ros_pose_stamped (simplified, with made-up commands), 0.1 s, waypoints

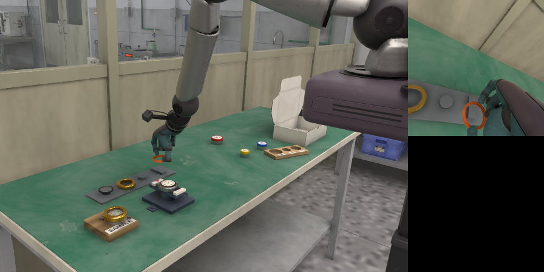R 644 26 870, 2 5 -100, 93 -37 0, 26, tips 16 18 107, 17 75 108, 6 44 66, -10 41 59, -21 40 54. Base. Camera -116 792 1303, 58 -75 -31, -78 -62 4
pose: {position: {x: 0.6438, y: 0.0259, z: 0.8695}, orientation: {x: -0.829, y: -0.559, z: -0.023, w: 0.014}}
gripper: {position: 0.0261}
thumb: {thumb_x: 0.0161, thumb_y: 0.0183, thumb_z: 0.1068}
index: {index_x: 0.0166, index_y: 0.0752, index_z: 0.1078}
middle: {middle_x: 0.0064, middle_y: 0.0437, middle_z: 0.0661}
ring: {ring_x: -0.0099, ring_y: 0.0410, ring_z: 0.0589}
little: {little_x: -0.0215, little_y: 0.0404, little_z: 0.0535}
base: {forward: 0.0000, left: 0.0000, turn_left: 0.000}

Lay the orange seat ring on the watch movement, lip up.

pose: {position: {x: 0.5730, y: 0.0744, z: 0.8900}, orientation: {x: -0.802, y: -0.596, z: -0.021, w: 0.016}}
gripper: {position: 0.0113}
thumb: {thumb_x: 0.0164, thumb_y: 0.0220, thumb_z: 0.1056}
index: {index_x: 0.0172, index_y: 0.0702, index_z: 0.1066}
middle: {middle_x: 0.0064, middle_y: 0.0447, middle_z: 0.0644}
ring: {ring_x: -0.0099, ring_y: 0.0418, ring_z: 0.0570}
little: {little_x: -0.0215, little_y: 0.0413, little_z: 0.0517}
base: {forward: 0.0001, left: 0.0002, turn_left: 0.000}
